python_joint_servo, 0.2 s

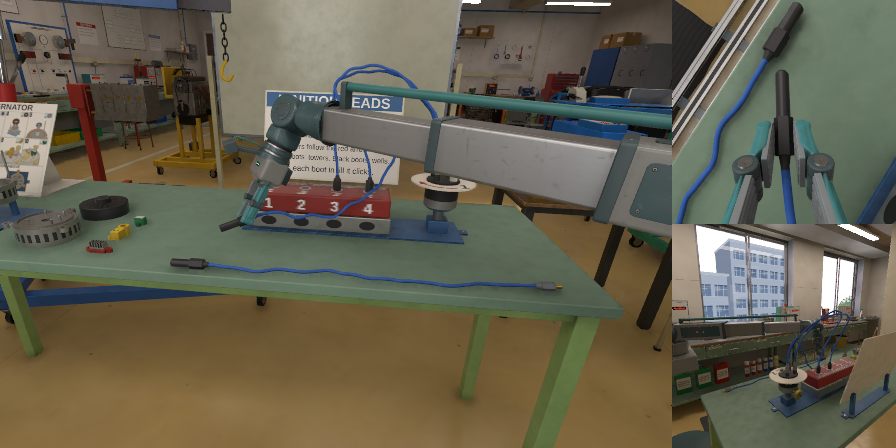R joints 34 92 204 195 25 -79 109, 857 -429 102, 41 21 -89, 56 -83 6, 15. Torso joints 582. Base. Camera 612 287 389, 7 -92 -38, -100 -9 3
arm.servo_j([0.591, 1.608, 0.204, 0.195, 0.429, -1.378, 1.905])
arm.gripper.move(0.015)
torso.move(0.582)
base.move(0.000, 0.000, 0.000)

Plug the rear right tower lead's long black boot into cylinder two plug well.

arm.servo_j([0.563, 1.667, 0.209, 0.201, 0.217, -1.483, 1.890])
arm.gripper.move(0.000)
